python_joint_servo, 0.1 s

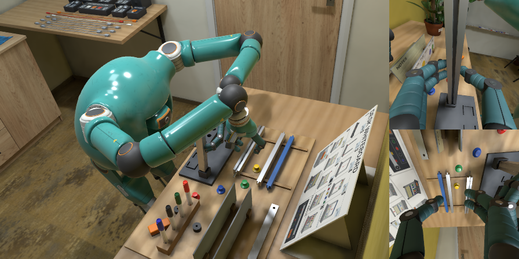R joints 122 58 -65 81 109 -96 -125, 561 -106 201, 1 24 -97, -100 1 -1, 39, tips 0 -29 146, 12 27 147, -12 27 147. L joints 110 57 -71 119 -73 22 -94, 418 -132 188, -2 -93 -37, -99 -4 14, 18, tips 0 17 145, 12 -18 146, -12 -18 146. Torso joints 385. Base. Camera 901 -824 980, -45 61 -65, 86 48 -14
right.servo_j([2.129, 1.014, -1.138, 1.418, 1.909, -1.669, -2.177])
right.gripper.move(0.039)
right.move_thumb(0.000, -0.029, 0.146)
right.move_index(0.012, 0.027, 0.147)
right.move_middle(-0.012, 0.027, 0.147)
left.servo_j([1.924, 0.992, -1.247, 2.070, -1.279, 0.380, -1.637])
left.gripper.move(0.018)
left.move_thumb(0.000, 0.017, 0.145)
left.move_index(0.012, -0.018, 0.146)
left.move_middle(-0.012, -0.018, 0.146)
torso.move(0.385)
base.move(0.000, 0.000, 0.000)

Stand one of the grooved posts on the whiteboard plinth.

right.gripper.move(0.040)
right.move_index(0.012, 0.028, 0.147)
right.move_middle(-0.012, 0.028, 0.147)
left.servo_j([1.917, 0.988, -1.248, 2.065, -1.284, 0.377, -1.645])
left.gripper.move(0.003)
left.move_thumb(0.000, -0.007, 0.133)
left.move_index(0.012, 0.002, 0.138)
left.move_middle(-0.012, 0.003, 0.137)
